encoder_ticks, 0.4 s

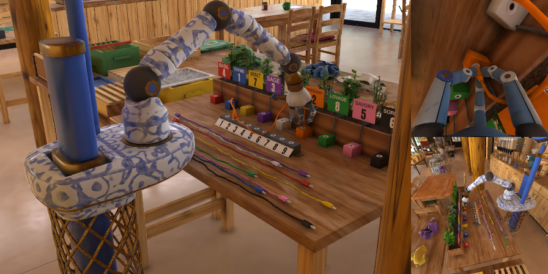R joints -6 55 -20 80 35 33 -30, 689 -61 883, 32 1 -95, 95 -1 32, 6, tips 0 -13 144, 8 5 145, -9 6 145. Torso joints 577. Base. Camera -537 -1203 1505, 52 77 -38, 82 -57 -4
1982,2669,1819,2955,2445,2423,1705,6,0,-13,144,8,5,145,-9,6,145,577,0,0,2048

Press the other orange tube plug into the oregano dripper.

1989,2689,1829,2952,2449,2409,1698,38,0,16,124,-29,-17,107,28,-16,108,576,0,0,2048
